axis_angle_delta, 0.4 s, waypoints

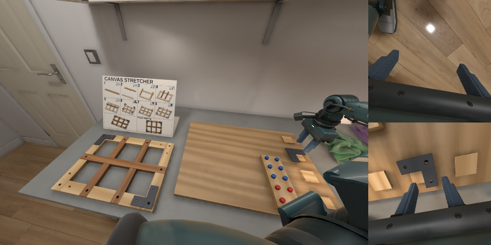R 282 -652 907, 0 0 -100, 88 -48 0, 45. L 21 369 402, 1 -1 -100, -1 100 -1, 110. Base. Head -20 39. Camera 110 -29 1341, 73 -27 -63, -34 -94 0

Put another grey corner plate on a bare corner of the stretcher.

right position: 0.0 -0.1 -3.8; rotation: -0.98 0.09 -0.16 0.2
left position: 0.0 0.0 0.0
base: 0.0 0.0 0.0
head: 0.1 0.1
